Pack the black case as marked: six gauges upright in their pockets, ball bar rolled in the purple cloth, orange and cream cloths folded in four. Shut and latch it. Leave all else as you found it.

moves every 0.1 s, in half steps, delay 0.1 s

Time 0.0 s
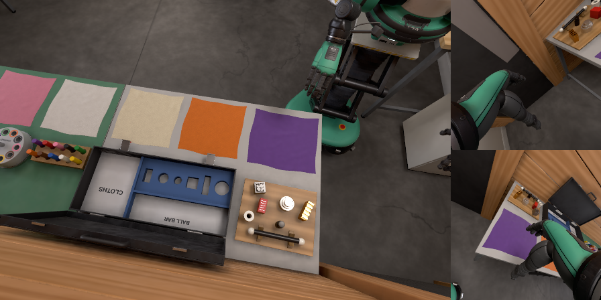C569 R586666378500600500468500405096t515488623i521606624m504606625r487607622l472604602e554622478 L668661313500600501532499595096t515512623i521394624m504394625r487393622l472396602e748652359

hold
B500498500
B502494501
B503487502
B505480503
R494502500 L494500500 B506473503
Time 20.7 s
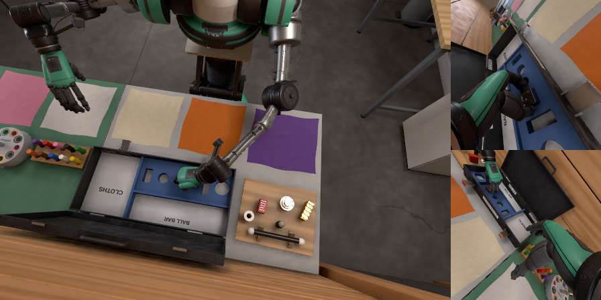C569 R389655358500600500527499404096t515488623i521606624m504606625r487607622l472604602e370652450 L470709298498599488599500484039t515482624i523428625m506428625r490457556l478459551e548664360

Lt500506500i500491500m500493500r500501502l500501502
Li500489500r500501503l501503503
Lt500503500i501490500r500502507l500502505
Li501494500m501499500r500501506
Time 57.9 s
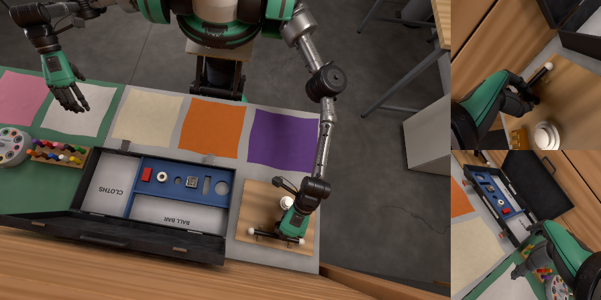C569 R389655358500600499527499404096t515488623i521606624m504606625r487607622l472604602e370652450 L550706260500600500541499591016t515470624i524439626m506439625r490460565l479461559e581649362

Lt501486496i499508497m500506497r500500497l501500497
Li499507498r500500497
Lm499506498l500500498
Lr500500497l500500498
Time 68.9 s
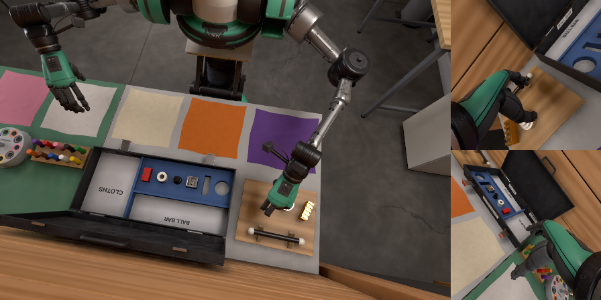C569 R389655358500600499527499404096t515488623i521606624m504606625r487607622l472604602e370653450 L544692279500600499549501587069t514495624i524411626m506411625r490460566l478461559e600643374

L594502480500502500500
L588506482t500504500i499496500m500496500
L578512482500502500500t500502500m500498500
L562524485i500499500
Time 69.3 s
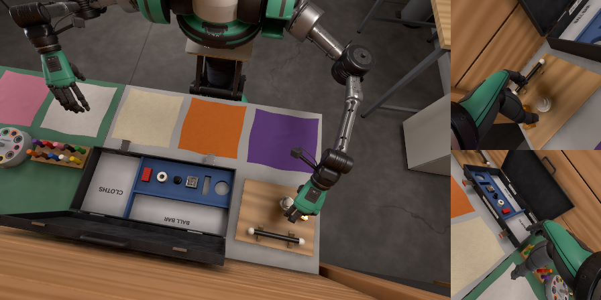C569 R389655358500600499527499404096t515488623i521606624m504606625r487607622l472604602e370652450 L563693275499600499550501587079t515500624i524406626m506406625r490460566l478461559e601643376

L550532487
L544534487
L540530489
L524518495
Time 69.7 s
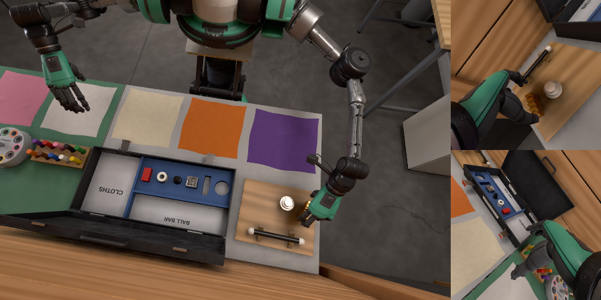C569 R389655358500600499527499404096t515488623i521606624m504606625r487607622l472604602e370652450 L573699272499600500550501586080t515501624i524406626m506406625r490460566l478461559e599646375

L508506498
hold
hold
hold
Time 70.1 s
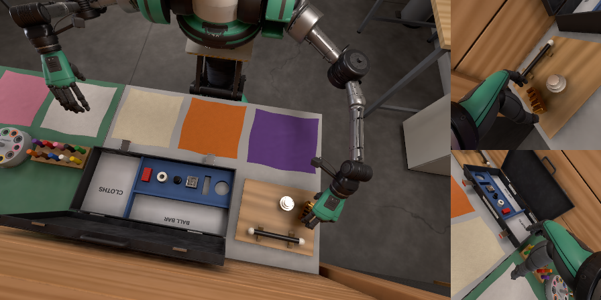C569 R389655358500600499527499404096t515488623i521606624m504606625r487607622l472604602e370652450 L575701272499600500550501586080t515501624i524406626m506406625r490460566l478461559e599646375

hold
L500502500
L498506500500502498500
L496510500
L496512498
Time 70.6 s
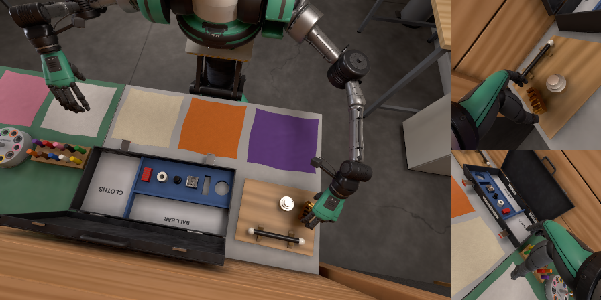C569 R389655358500600499527499404096t515488623i521606624m504606625r487607622l472604602e370652450 L575702272500600500551500586080t515501624i524406626m506406625r490460566l478461559e599647374

L498512498500502500500
L498512498
L500512500
L500512500
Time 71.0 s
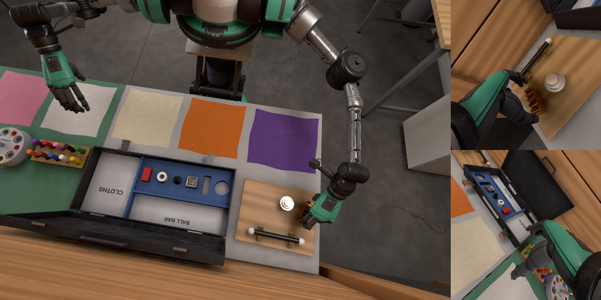C569 R389655358500600499527499404096t515488623i521606624m504606625r487607622l472604602e370652450 L574704271500600500552500586080t515501624i524406626m506406625r490460566l478461559e598648374

L500510500
L500510500
L500512500
L500512500
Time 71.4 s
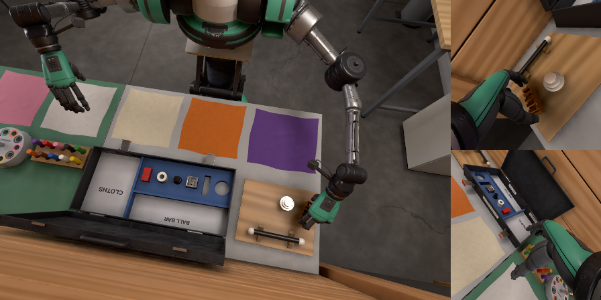C569 R389655358500600499527499404096t515488623i521606624m504606625r487607622l472604602e370652450 L574707271500600500552500585080t515501624i524406626m506406625r490460566l478461559e597649374

L500510500
hold
L500502502
hold
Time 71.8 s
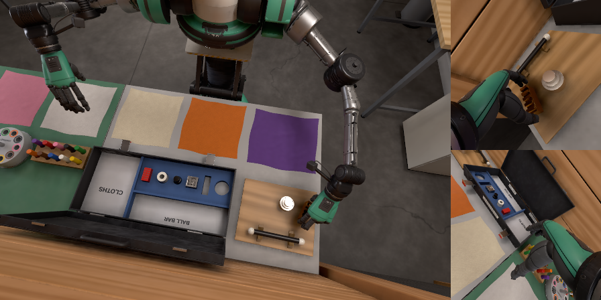C569 R389655358500600499527499404096t515488623i521606624m504606625r487607622l472604602e370652450 L574709271500600500552500586080t515501624i524406626m506406625r490460566l478461559e597649374

hold
Lm500501500
Lt500495500i500504500m500505500
hold
Lt500495500i500504500m500505500
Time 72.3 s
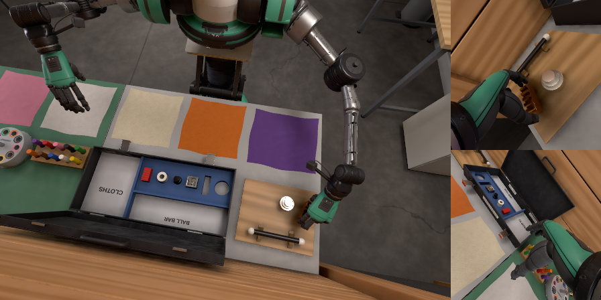C569 R389655358500600500527499404096t515488623i521606624m504606625r487607622l472604602e370652450 L574709271500600500552500586075t515498624i524408626m506409625r490460566l478461559e597649374

Lt500495500i500504500m500505500
Lt500501500i500504500m500505500
Lt500501500i500504500m500501500
Li500504500
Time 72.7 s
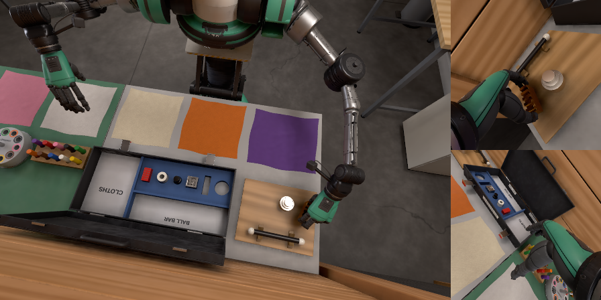C569 R389655358500600500527499404096t515488623i521606624m504606625r487607622l472604602e370652450 L574709271500600500552500586069t515497624i524413626m506413625r490460566l478461559e597649374

Lt500498500i500499500m500501500
Lt500484500i499505500m500507499r500500498l500500499
Lt501471498i499512500m500514498r500500497l501500497
Lt502464495i499518499m499517497r500500497
Lm499517497r500500497l501499497
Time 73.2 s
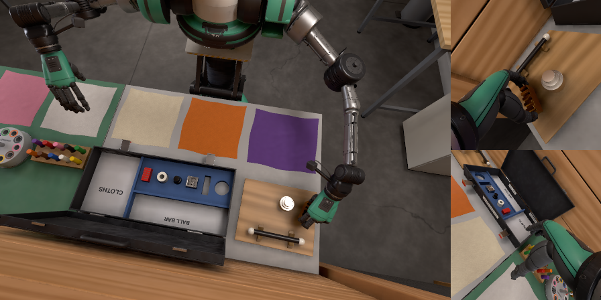C569 R389655358500600499527499404096t515488623i521606624m504606625r487607622l472604602e370652450 L574709272500600500552500586065t515494625i524414626m507414625r490460564l479461557e597649374

Lt502464494i499518498m499519496r500500497
Lr500500497l501499498
Lr500500497l500500498
hold
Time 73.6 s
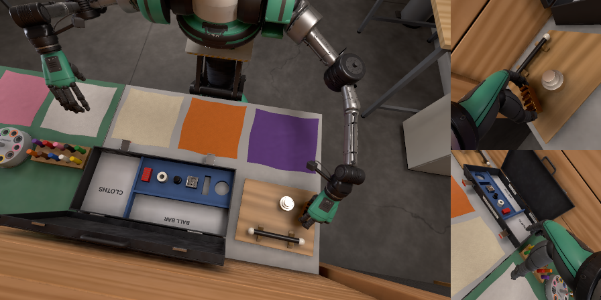C569 R389655358500600500527499404096t515488623i521606624m504606625r487607622l472604602e370652450 L574709271500600500552500586064t514493625i524415626m506414625r490460559l479460554e597649374

Lt503465494r500499497l500500498
L500496500
L500484500
L500468500r499499499l500499499
L500450500500500500500e508476500
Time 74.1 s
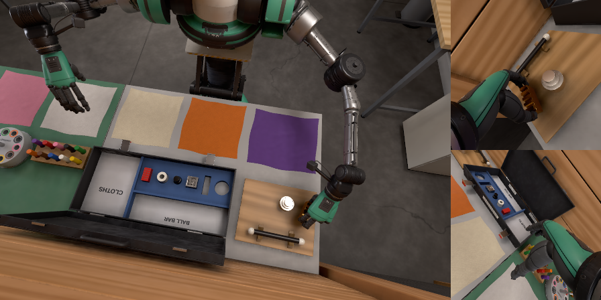C569 R389655358500600500527500404096t515488623i521606624m504606625r487607622l472604602e370652450 L574707271500600500552500585064t515494625i524415626m506415625r490459557l479460552e598649374

L498440502
L490432504m500518496r500499499l500499499
L478434506
L462444511
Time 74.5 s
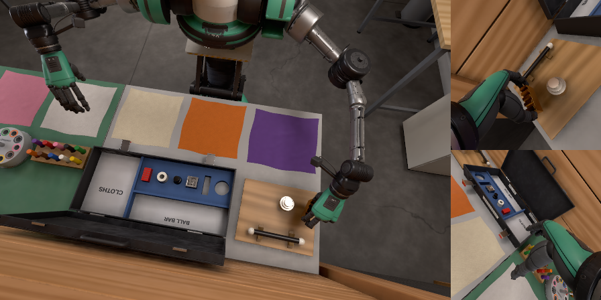C569 R389655358500600500527500404096t515488623i521606624m504606625r487607622l472604602e370652450 L573695272501600500552500585064t515494625i524415626m506415625r490458556l478458551e599644374

L446456515
L428470518500496500500
L415482522500492500500
L407492526500488500500e500492498
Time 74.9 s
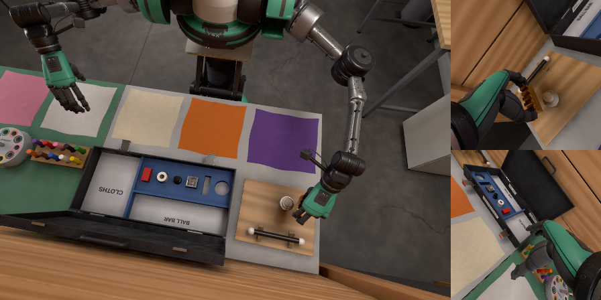C569 R389655358500600500527500404096t515488623i521606624m504606625r487607622l472604602e370652450 L559689275501600500550499587064t515494625i524415626m506415625r490458556l478458551e600642375

L405496526500486500500e494492492
L403496524500486502500e488496488
L401496526500486502500e480500482
L401494526500486500500e476500479
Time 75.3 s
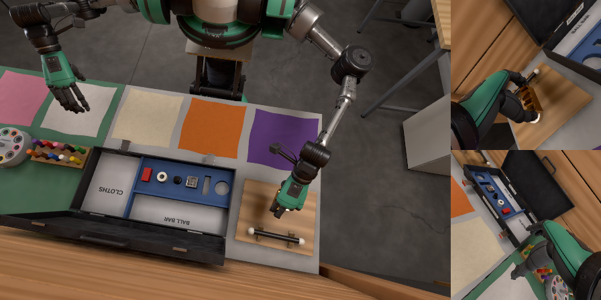C569 R389655358500600500527500404096t515488623i521606624m504606625r487607622l472604602e370652450 L540689280500600500541500591064t515494625i524415626m506415625r490458556l478458551e598641373

L403494526500486500500e471500475
L403496526500486500500e465502471
L403496524500486502500e461502469
L403496526500486500500e453506467
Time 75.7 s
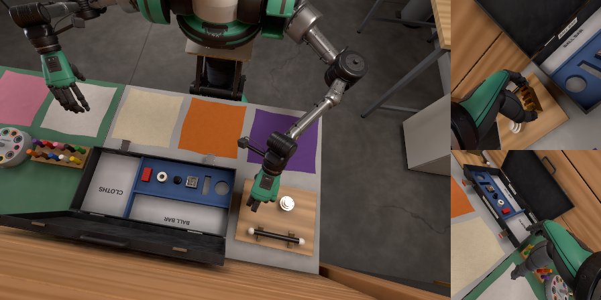C569 R389655358500600500527500404096t515488623i521606624m504606625r487607622l472604602e370652450 L521689286500600500532500595064t515494625i524415626m506415625r490458556l478458551e591642367

L403496524500486500500e449504467
L401494526500488500500e443500467
L403496526500486500500e437500467
L403494526500486500500e431500468
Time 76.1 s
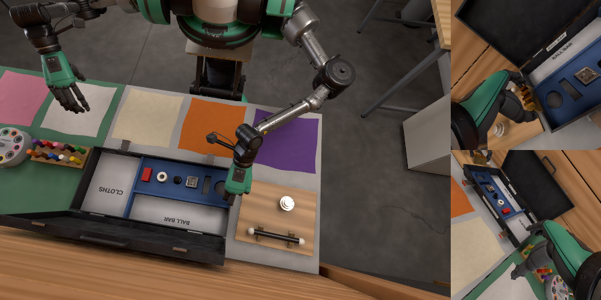C569 R389655358500600500527500404096t515488623i521606624m504606625r487607622l472604602e370652450 L502689291501600501523499597064t515494625i524415626m506415625r490458556l478458551e580642361

L409500524500488500500e433502472
L428514520e444508481
L450528513498496500500e460514489
L468536509e474516495
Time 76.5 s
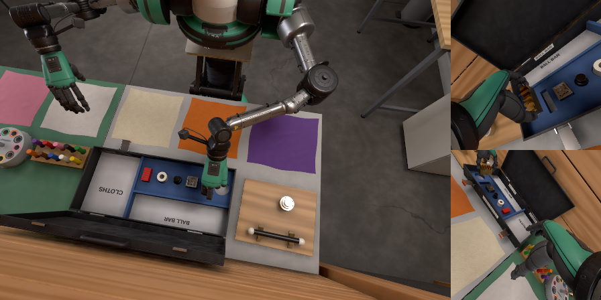C569 R388655358500600500527500404096t515488623i521606624m504606625r487607622l472604602e370653450 L487692295501600500517500599064t515494625i524415626m507415625r490458556l478458551e569644357

L476536507e480516498
L488534504t503464494i498518498r500499500e488516500
L496530502e496514502
L502516502e500508502
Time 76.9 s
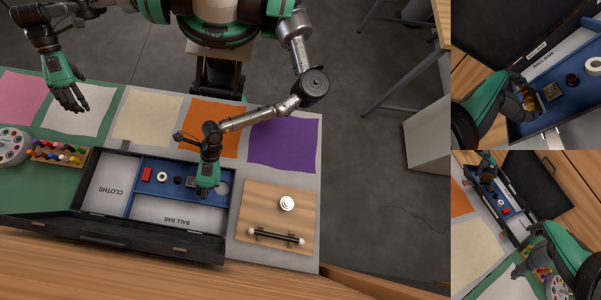C569 R389655358500600500527499404096t515488623i521606624m504606625r487607622l472604602e370653450 L484700295501600500517500599064t516494625i523415626m506415625r490457556l478458551e566647356

Le500502500
hold
L500496500
hold
hold
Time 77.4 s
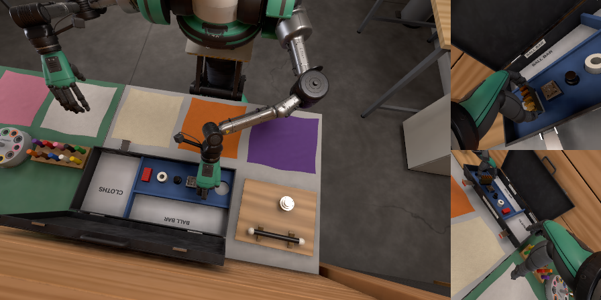C569 R389655358500600500527499404096t515488623i521606624m504606625r487607622l472604602e370653450 L484701295501600500517500599064t516494625i523415626m506415625r490457556l478458551e566648357

hold
L502500500
L502504500
L502508500
L500508500
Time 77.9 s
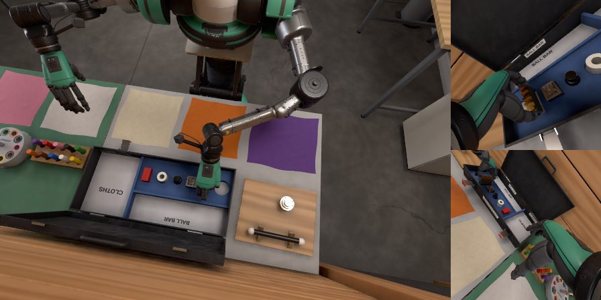C569 R389655358500600500527499404096t515488623i521606624m504606625r487607622l472604602e370653450 L484702295501600500517500599064t516494625i523415626m506415625r490457556l478458551e566649357

L500508502
L498506502
L500506502
L500506500
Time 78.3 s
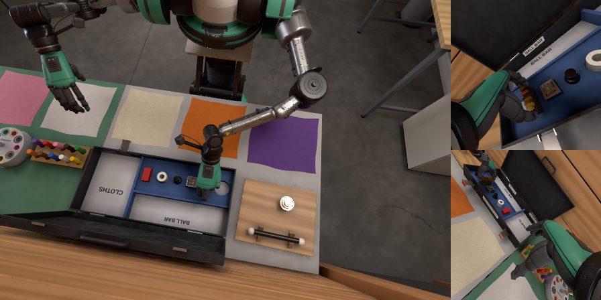C569 R389655358500600500527500404096t515488623i521606624m504606625r487607622l472604602e370653450 L484705295501600500517500599064t516494625i523415626m506415625r490457556l478458551e565650357

L500508502
L500506502
L500504502t501464494i499518498
L500502500
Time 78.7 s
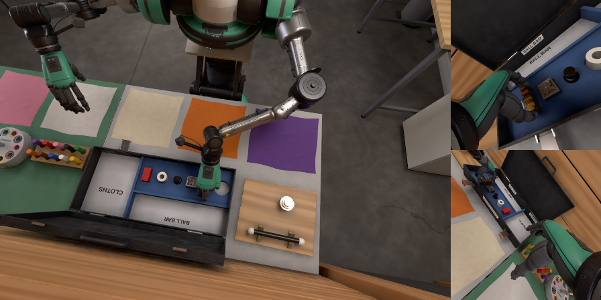C569 R389655358500600500527500404096t515488623i521606624m504606625r487607622l472604602e370653450 L484707295501600500517500599064t516494625i523415626m506415625r490457556l478458551e565651357

hold
L500500502
L500500502
L500502502
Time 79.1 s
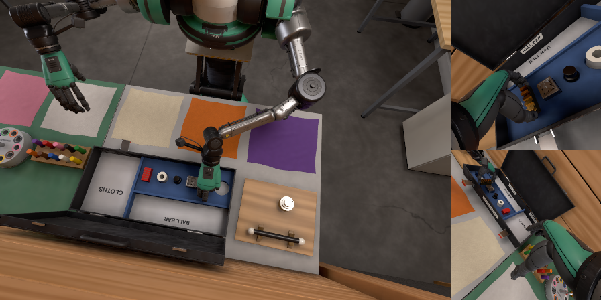C569 R389655358500600500527500404096t515488623i521606624m504606625r487607622l472604602e370653450 L484708295501600500517500599064t515494625i524415626m506415625r490457556l478458551e565651357

L500500500
hold
hold
Lt502466494i499517498m500517497
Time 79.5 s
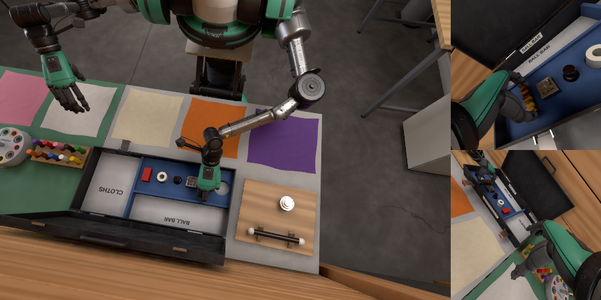C569 R389655358500600500527499404096t515488623i521606624m504606625r487607622l472604602e370653450 L484709295501600500517500599064t515494625i524415626m506415625r490457556l478458551e565651357

L500500502t501483499i500508500m500508499
Lt500501500i499500500m499500500
Li500499500m500499500
Lt500501500i500499500m500499500
Lt500501500i500498500m500498500
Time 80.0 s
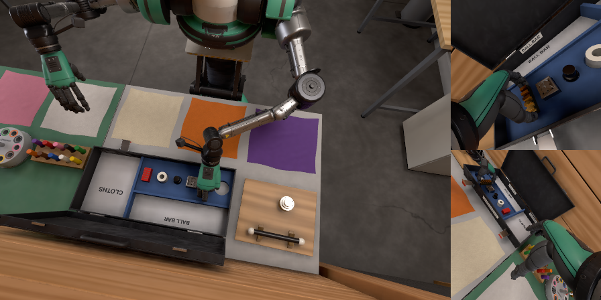C569 R389655358500600500527499404096t515488623i521606624m504606625r487607622l472604602e370653450 L483709295501600500517500599069t515496625i524413626m506413625r490457556l478458551e565651357

L502500500t500503500i500497500m500497500
Lt500504500i500495500m500495500r500500503l500501501
Lt500502500i500497500r500501504l501502505
Lm500498500r500502507l500501504
Lt500499500r500501504l500501503
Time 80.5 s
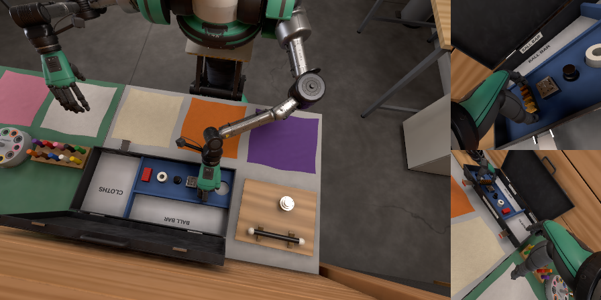C569 R389655358500600500527499404096t515488623i521606624m504606625r487607622l472604602e370653450 L484709295501600500517500599077t515500625i524408626m506408625r490458559l478460554e565651357

Lr500500503l501502503
Lr500500502
Ll501501502
L500494500r500500502
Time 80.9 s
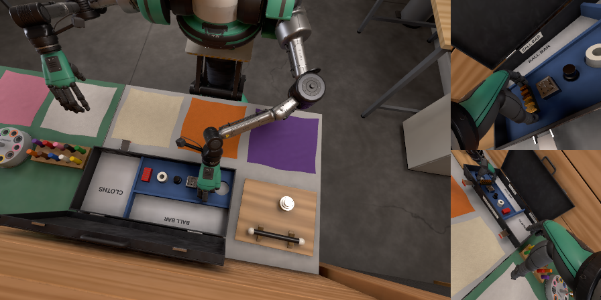C569 R389655358500600500527499404096t515488623i521606624m504606625r487607622l472604602e370653450 L484709295501600500517500599076t515499624i524408626m506408625r490459564l479462558e565651357

L500474500r500501501l500499501
L504448500r500501501e508474496
L516428498r500501501l500499501e516464496
L536426495502502500500t500498500i500502500m500502500l500500501e534464503
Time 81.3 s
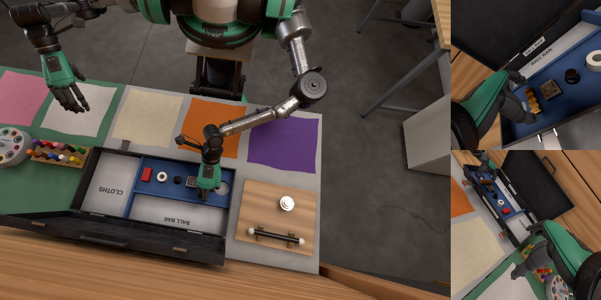C569 R389655358500600499527499404096t515488623i521606624m504606625r487607622l472604602e370652450 L485700295501600500517500599076t515499625i524408626m506408625r490460566l479461559e567647357

L566452487502512500500t500495500i500501500m500503500e558478515
L588480482500520500500t501485500i500506500m500507499r500500497l500499498e575488526
L600496480500524500500t500499500i500499500m500501500r499500500l500500501
L602498480502524500500t500491500i500505500m500506500r500500499l500500499
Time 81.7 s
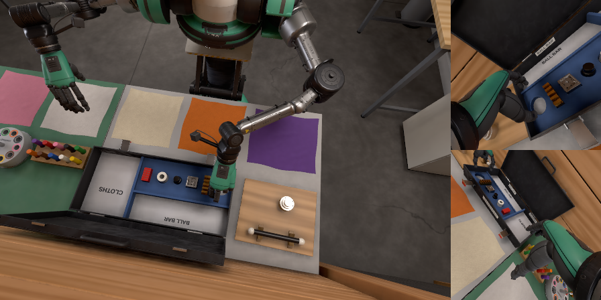C569 R389655358500600500527499404096t515488623i521606624m504606625r487607622l472604602e370653450 L500694292501600500528500596062t516490625i524412626m506413625r490460564l479461558e580644361

L602496480502524500500t499503500i500502500m500501501r500500502l500500501
L603496478500524500500t500500499i500501500m500503500
L603496478500526500500t500501500i500499500r500500501
L603496478500526500500t500493500i500502500m500504500r500500499
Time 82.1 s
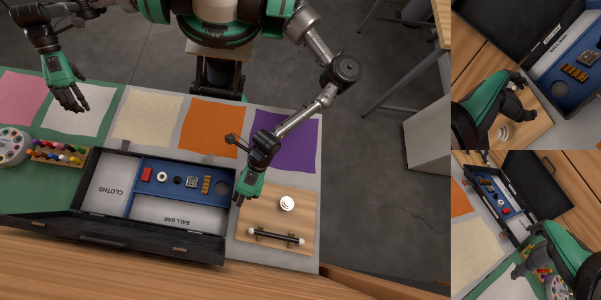C569 R389655358500600499527499404096t515488623i521606624m504606625r487607622l472604602e370652450 L521693287501600500544500590061t515490624i524413626m506415625r490460566l478461559e593643368

L601496478500526500500t500498500i500501500m500503500r500499500
L599496478500524500500t500498500i500504500m500503500r500499500e531492527
L596498480500522500500m500502500r500500501e524492521
L590504482500520500500i500503500
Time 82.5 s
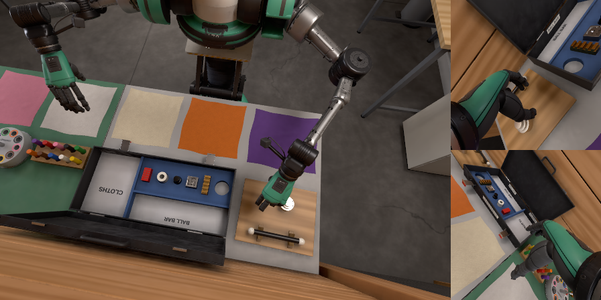C569 R389655358500600499527499404096t515488623i521606624m504606625r487607622l472604602e370653450 L540693283500600500558500581054t515487625i524417626m506419625r490459566l478461559e599642374

L576516484t500498500i500500499m500502500
L560526485t501490499i500504500m500505499r500500498l501500499
L552532485t500499500i500501500m500501500r500500499l501500500
L544528487t500503500i500502500m500498500
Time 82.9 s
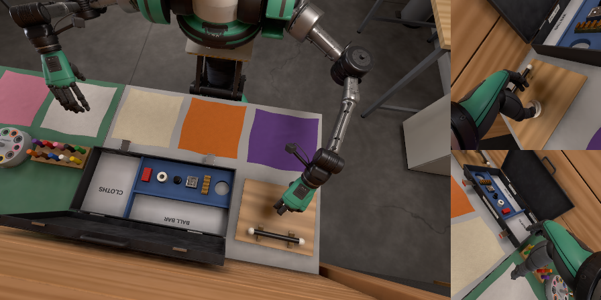C569 R389655358500600499527499404096t515488623i521606624m504606625r487607622l472604602e370652450 L554697279500600500562500578045t516481624i524419626m506423625r490460565l479461559e600644375

L528518493r500500501l500500501
L510506498500502500500
L502500500
hold
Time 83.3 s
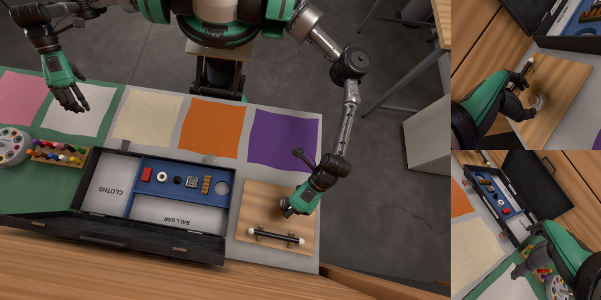C569 R389655358500600499527499404096t515488623i521606624m504606625r487607622l472604602e370652450 L557700278500600500563500578052t515487624i524420625m506420625r490460566l479461560e600645375

hold
L498502500
L498508500
L500512500500498500500
L500512500
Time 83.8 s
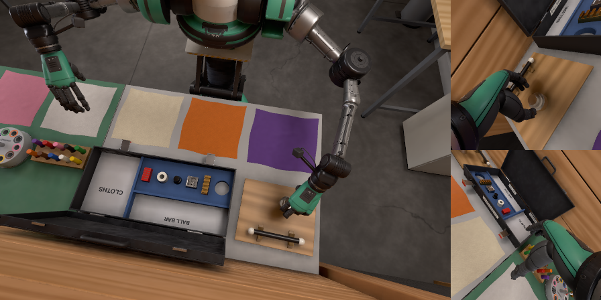C569 R389655358500600499527499404096t515488623i521606624m504606625r487607622l472604602e370652450 L557700278500600500563500578052t515487624i524420625m506420625r490460566l479461560e600646375

L500510500
L500512500500500498500
L500512500
L500512500
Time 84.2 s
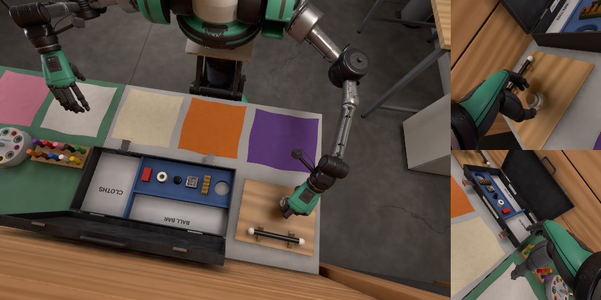C569 R389655358500600499527499404096t515488623i521606624m504606625r487607622l472604602e370652450 L557703278500600500562499578052t515487624i524420625m506420625r490460566l479461560e600646375

L500512500
L500512500
L500512502
L500510502
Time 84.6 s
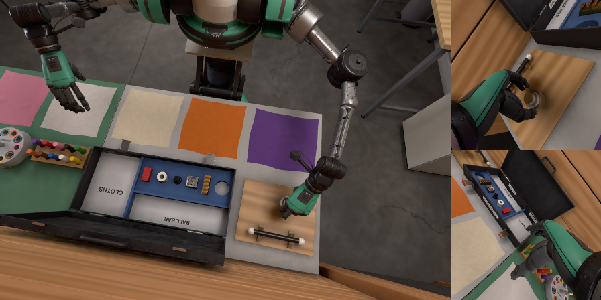C569 R389655358500600499527499404096t515488623i521606624m504606625r487607622l472604602e370652450 L557706278501600500562499578052t515487624i524420625m506420625r490460566l479461560e599647375

L500510500
L500510500
L500508500
hold
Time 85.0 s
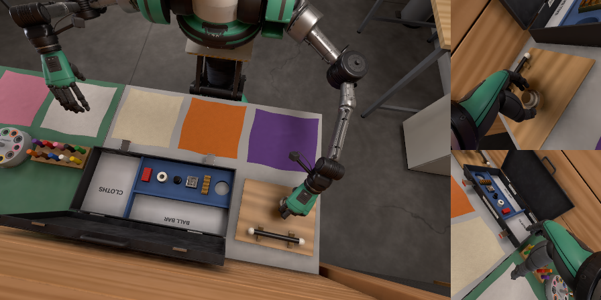C569 R389655358500600499527499404096t515488623i521606624m504606625r487607622l472604602e370652450 L557708278501600500562499578052t515487624i524420625m506420625r490460566l479461560e599648375

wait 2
Lt500495500i500504500m500504500
Lt500494500i500505500m500505500
Li500505500m500505500
Lt500496500i500505500m500505500
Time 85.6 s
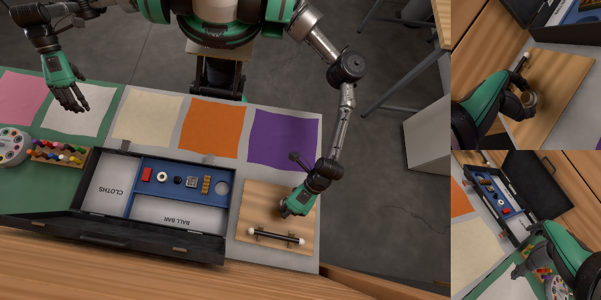C569 R389655358500600499527499404096t515488623i521606624m504606625r487607622l472604602e370652450 L557708278501600500562499578043t515482624i524424625m506424625r490460566l479461560e599648375

Lt500496500i500505500m500505500
Lt500496500i500505500m500505500
Lt500501500i500505500m500499500
Li500505500m500499500
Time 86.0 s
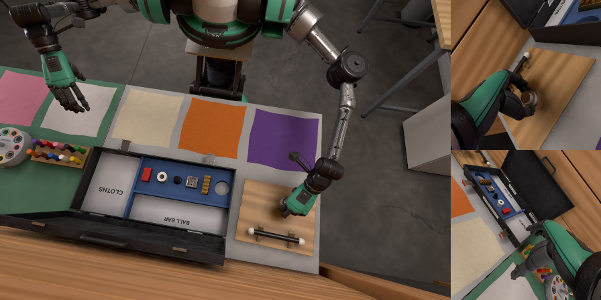C569 R389655358500600499527499404096t515488623i521606624m504606625r487607622l472604602e370652450 L557708278501600500562499578037t515481625i524430625m506427626r490460566l479461560e599648375

Lt500495499i500501499m500503499
Lt501480496i499506498m500509497r500500498l500500498
Lt503468491i498512497m500515495r500500497
L500500500t503464488i498516496m499517494r500500497l501500497
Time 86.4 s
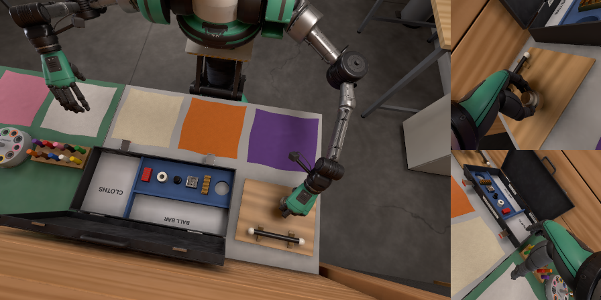C569 R389655358500600499527499404096t515488623i521606624m504606625r487607622l472604602e370652450 L557708278501600500562499578036t515480624i524431625m506428625r490460565l479461558e599648375

Li498517495r500500497
Lm499519493r500500497l501499498
Lt504467489i498518494r500500497l500500498
Lr500500497l500500498
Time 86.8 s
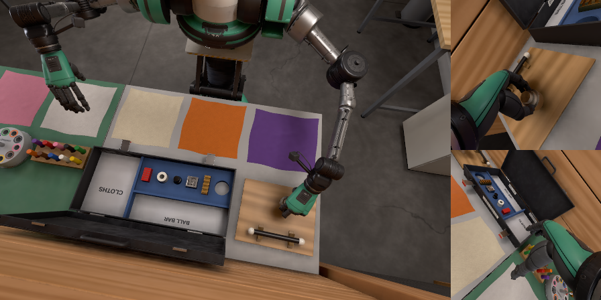C569 R389655358500600499527499404096t515488623i521606624m504606625r487607622l472604602e370652450 L557708278501600500562500578034t515478624i524430626m506427626r490460561l479460555e599648375

hold
L500500500r500499497l500499498
L500490500
L500476500
L500458500r499499498l500499498
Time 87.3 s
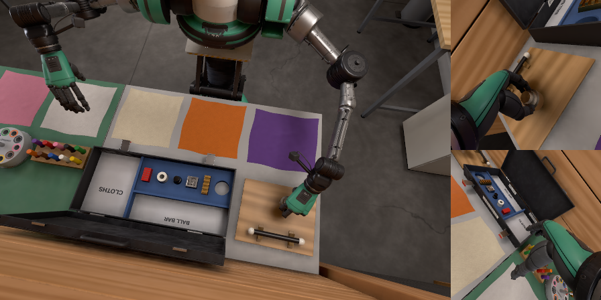C569 R389655358500600500527500404096t515488623i521606624m504606625r487607622l472604602e370652450 L557706278501600500562499578033t515478624i524431625m505429625r490459558l479459553e599648375

L500448500t504466488i497520494m500519493e508476502
L494440502
L488436504t504466488m500516494r500498499
L474438507
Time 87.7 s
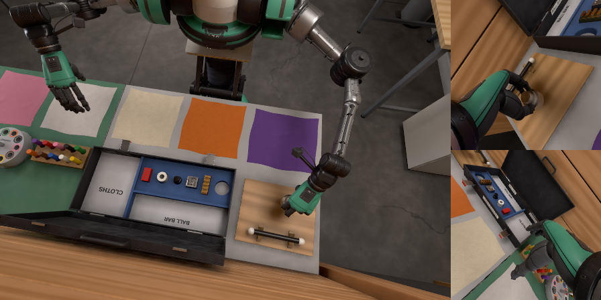C569 R389655358500600500527499404096t515488623i521606624m504606625r487607622l472604602e369653450 L556696278501600500562499578031t515478624i524431625m505432625r490458556l478458551e601643375

L460448511
L436468517
L418484518
L405496522
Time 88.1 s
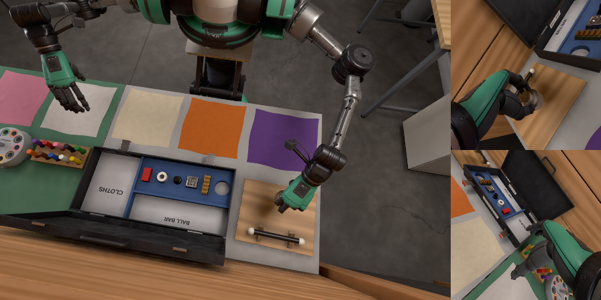C569 R389655358500600499527499404096t515488623i521606624m504606625r487607622l472604602e369653450 L545689281501600500562499578031t515478624i524431626m505432625r490457555l478458551e600642374

L403498522
L405498524e478496482
L405498524e474494479
L405496524e471496477
